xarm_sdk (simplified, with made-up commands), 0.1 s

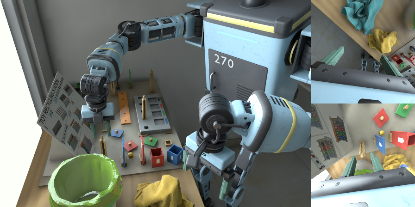R 598 -209 181, 0 1 -100, -86 51 1, 42. L 535 227 269, 0 0 -100, 0 -100 0, 110. Base. Camera 908 465 771, -55 -64 -54, -76 65 1
right.set_servo_cartesian([598.2, -208.6, 181.3, 179.5, 0.3, -121.0])
right.set_gripper_position(328)
left.set_servo_cartesian([534.6, 227.3, 268.9, 180.0, 0.0, 0.1])
left.set_gripper_position(850)
base.move(0.0, 0.0, 0.0)

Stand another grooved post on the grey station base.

right.set_servo_cartesian([597.8, -210.9, 156.0, 179.6, 0.3, -121.0])
left.set_servo_cartesian([534.7, 227.2, 268.9, 180.0, 0.0, 0.1])
base.move(-0.2, -0.1, 0.0)
